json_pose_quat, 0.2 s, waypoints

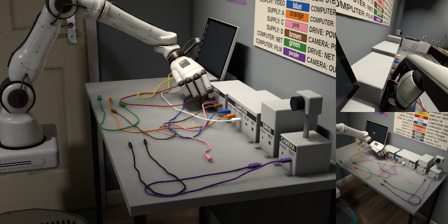R 736 -127 830, 42 -20 -89, -5 -98 20, 6, tips 24 47 155, 25 87 157, 9 61 104, -14 59 90, -31 56 83. Base. Camera 182 -1694 1327, 23 92 -31, 97 -25 -1
{"arm": {"position": [0.736, -0.127, 0.830], "rotation": [0.102, 0.971, -0.002, 0.215], "gripper": 0.006, "thumb": [0.024, 0.047, 0.155], "index": [0.025, 0.087, 0.157], "middle": [0.009, 0.061, 0.104], "ring": [-0.014, 0.059, 0.090], "little": [-0.031, 0.056, 0.083]}, "base": [0.000, 0.000, 0.000]}

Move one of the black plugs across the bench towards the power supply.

{"arm": {"position": [0.713, -0.127, 0.856], "rotation": [0.070, 0.975, 0.006, 0.213], "index": [0.025, 0.086, 0.156], "middle": [0.009, 0.061, 0.105], "ring": [-0.014, 0.059, 0.092], "little": [-0.030, 0.056, 0.084]}}
